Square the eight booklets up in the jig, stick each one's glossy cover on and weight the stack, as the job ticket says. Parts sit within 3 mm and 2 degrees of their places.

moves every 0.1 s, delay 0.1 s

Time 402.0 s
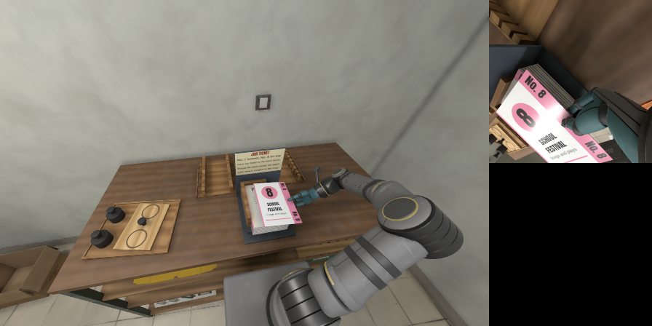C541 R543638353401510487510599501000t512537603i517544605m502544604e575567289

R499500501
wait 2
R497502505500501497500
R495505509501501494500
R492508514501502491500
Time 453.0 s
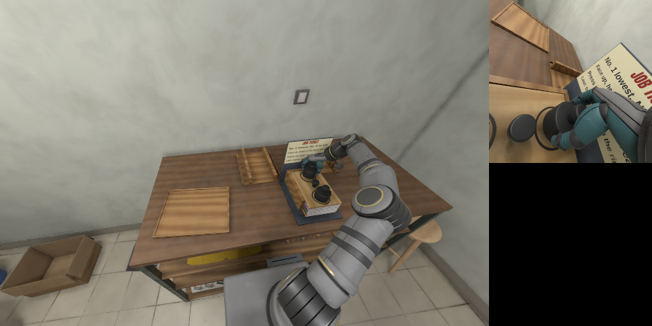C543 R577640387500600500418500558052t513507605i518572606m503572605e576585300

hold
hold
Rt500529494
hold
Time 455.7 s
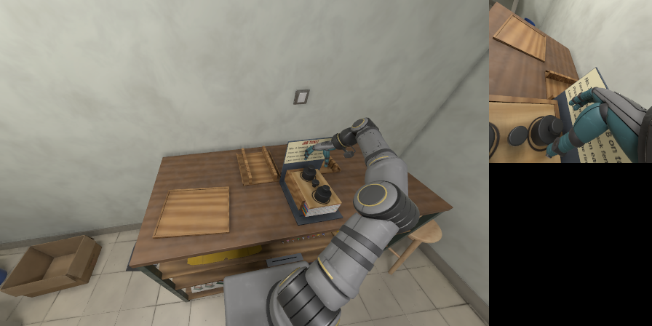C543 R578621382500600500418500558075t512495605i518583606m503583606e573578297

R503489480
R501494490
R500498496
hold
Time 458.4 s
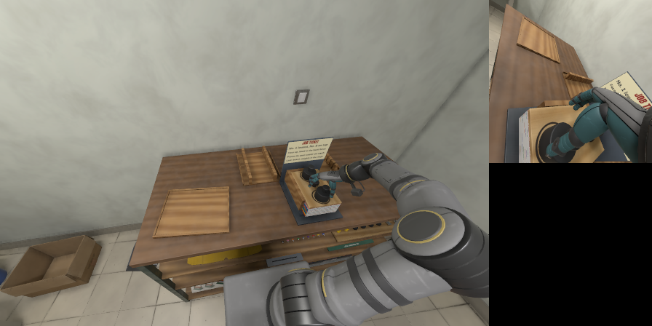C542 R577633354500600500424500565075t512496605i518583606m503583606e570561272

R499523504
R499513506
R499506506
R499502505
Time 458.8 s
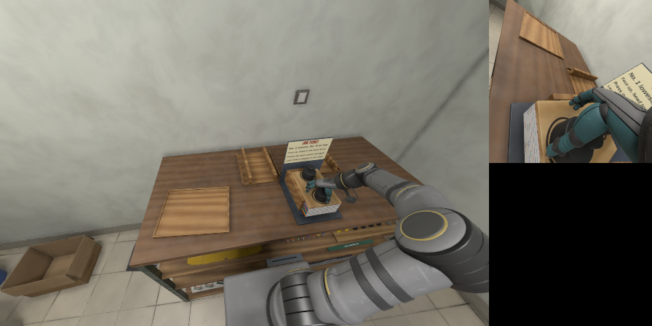C542 R577642355500600500424500565075t513495605i518583606m503583606e574564273

hold
Rt499502500
R500500501
R500499498
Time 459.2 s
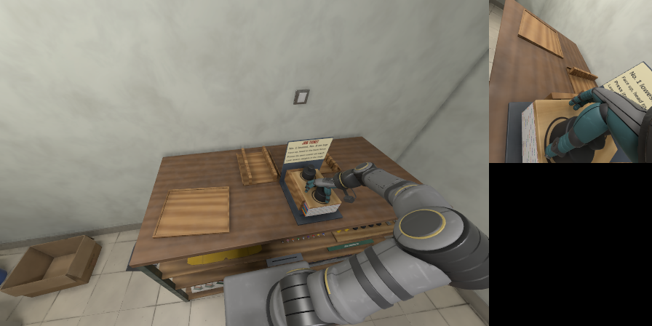C542 R577643356500600500424500565075t513495604i518583606m503583606e574564274

R501496495t499502500
R501488495
R501478497t500499500
R500466499t500499500
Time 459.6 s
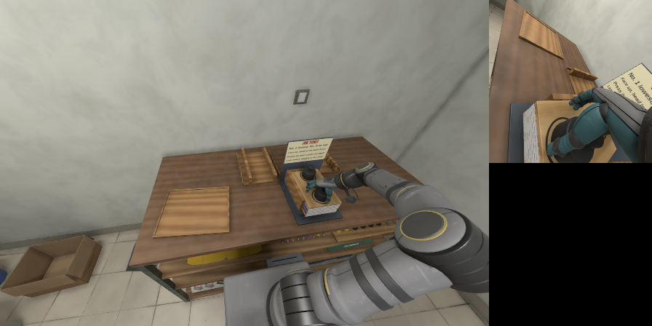C542 R577641354500600500424500565073t512497605i518583606m503583606e573563273

R500458500
R500460500
R500466501
R499479501
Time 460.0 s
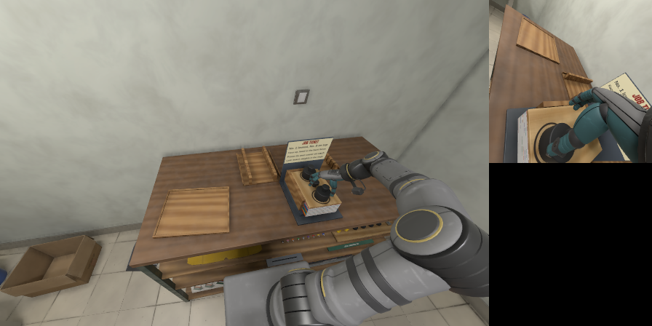C541 R580626355500600500425500566074t512496604i518583606m503583606e570557273

R500489501
hold
hold
hold
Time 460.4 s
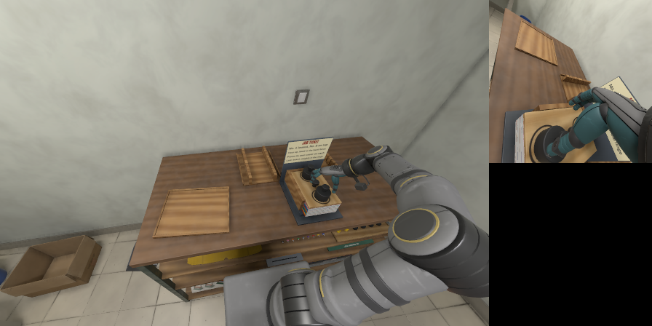C541 R580622355500600500425500566074t512496604i518583606m503583606e568556272

hold
R498494507
R497488514
R495479524
R495474530
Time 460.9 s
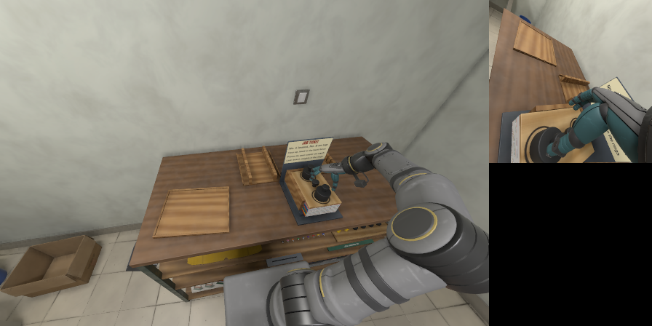C542 R577623356500600500424500564074t512496604i518583606m503583606e567559272

R495474530
R495478525
R497486516
hold
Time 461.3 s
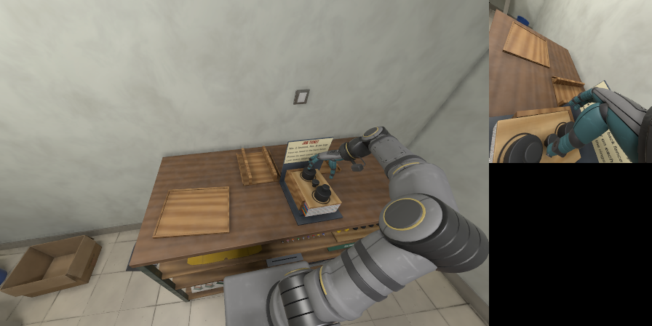C542 R575615365500600500424500564074t512496604i518583606m503583606e568561278

hold
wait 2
R499499503500503500500
R499499506499507501500
R499498511498512501500
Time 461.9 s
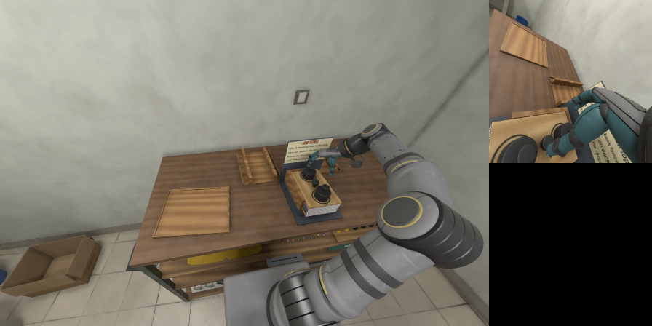C542 R575614366500600500424500565074t512496604i518583606m503583606e569561279

R499498515497518502500
R499497519497523504500
R498497521497528505500
R498497523497531506500
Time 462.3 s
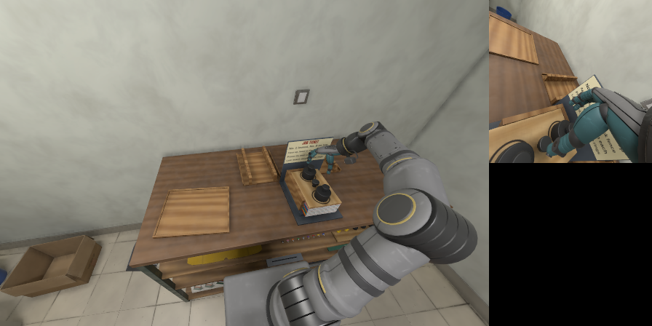C542 R575613370497600497436500577074t512496604i518583606m503583606e567561281

R498497524497532506500
R499499525497532506500
R499502524498530506500
R499506523499527506500
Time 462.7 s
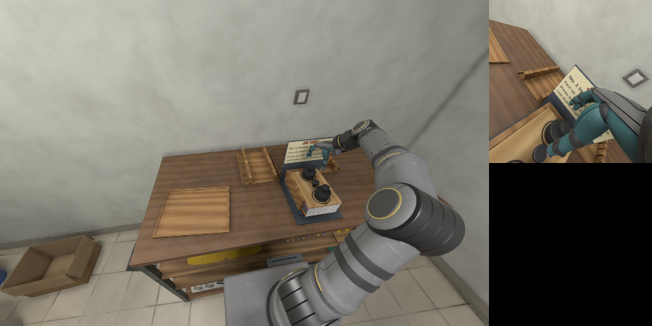C541 R577609378489599496467500594074t512496604i518583606m503583606e565557284

R498510521499523506500
R498516518500518505500
R498522515500514504500
R499532511
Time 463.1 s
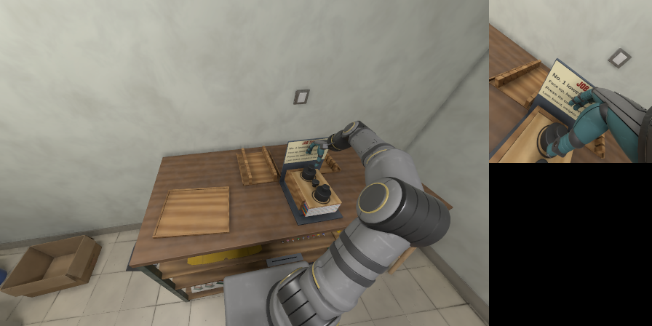C541 R577612385482598499494500600074t512496604i518583606m503583606e564557287

R500539507500505501500
R500544504
R500544502
R500543500
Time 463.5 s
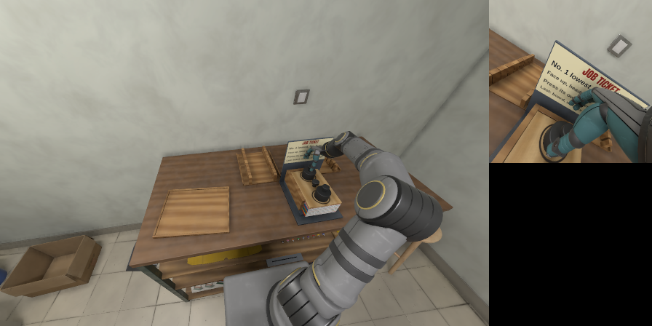C541 R576623388480598500501500600074t512496604i518583606m503583606e565559289

R500540500
R500532498e513510503
R500522497
R501512494
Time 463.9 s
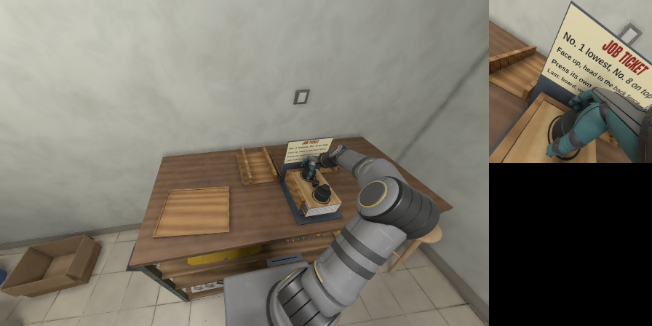C542 R573639387480598500500500600074t512496604i518583606m503583606e567565291

R502505494
R502502495
hold
hold
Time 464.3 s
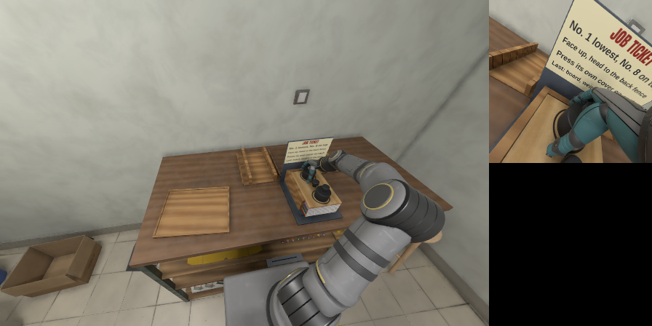C542 R573642385480598500500500600074t512496604i518583606m503583606e569566290

R500499500
R499498503m500499499
R498496506
R498488506
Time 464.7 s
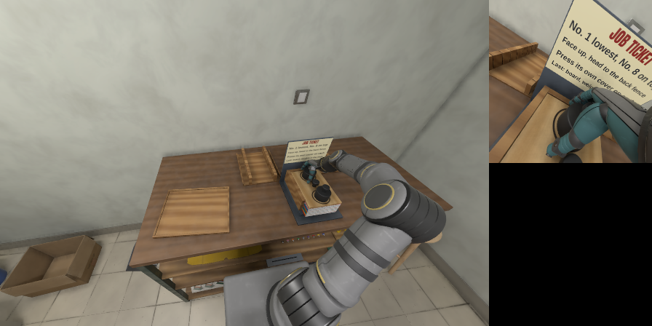C542 R574642385480598500500500600074t512496604i518583606m504583605e569566289

R498478504
R499466502
R499458501
R500459500
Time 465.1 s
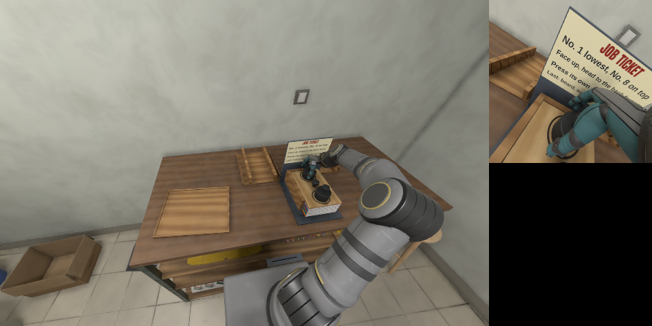C542 R573635387480598500500500600074t512496604i518583606m504582605e567564289

R500466500
R500479500
hold
hold
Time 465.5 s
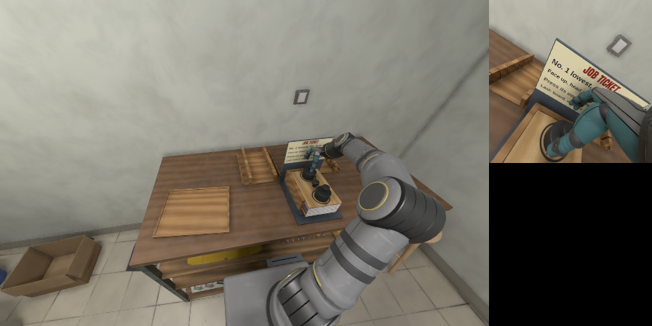C541 R577622388480598501502500600074t512496604i518583606m504582605e566558289

hold
hold
R501494494
R502488487
R504479477
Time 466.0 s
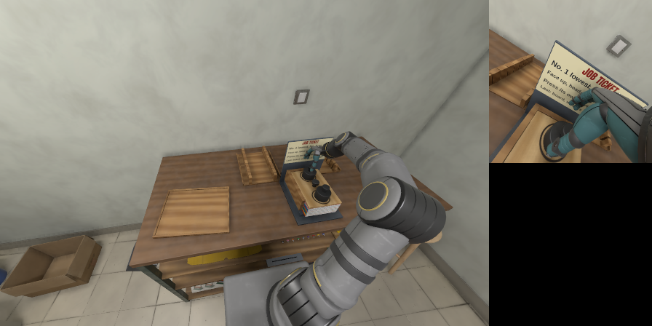C541 R576621387480598500502500600074t512496604i518583606m504582605e565558288

R505474471500500501500
R505475471
R504479476
R502487485
